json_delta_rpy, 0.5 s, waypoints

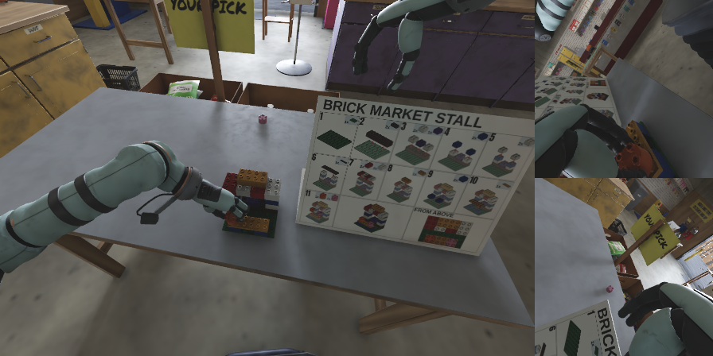R 520 -198 1122, 0 0 -100, 91 42 0, 52, tips 13 7 104, 18 71 105, 3 71 105. L 453 49 840, 11 -19 -98, 23 96 -16, 24, tips 13 -20 104, 18 -57 105, 3 -56 105. Base. Camera 201 -7 1271, 64 -6 -77, -7 -100 2

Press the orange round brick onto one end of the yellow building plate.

{"right": {"position": {"x": -0.1, "y": 0.0, "z": 0.0}, "thumb": {"thumb_x": -0.1, "thumb_y": 0.7, "thumb_z": -0.1}, "index": {"index_x": 0.0, "index_y": 0.1, "index_z": 0.0}, "middle": {"middle_x": 0.0, "middle_y": 0.2, "middle_z": 0.0}}, "left": {"position": {"x": 3.1, "y": -3.1, "z": -4.5}, "rotation": {"roll": 0.0, "pitch": 0.0, "yaw": 0.1}, "grip": 0.12, "thumb": {"thumb_x": 1.7, "thumb_y": -25.0, "thumb_z": -8.9}, "index": {"index_x": -1.2, "index_y": 16.6, "index_z": -5.2}, "middle": {"middle_x": 0.6, "middle_y": 8.7, "middle_z": -3.2}}, "base": {"forward": -0.1, "left": 0.0, "turn_left": 0.0}}
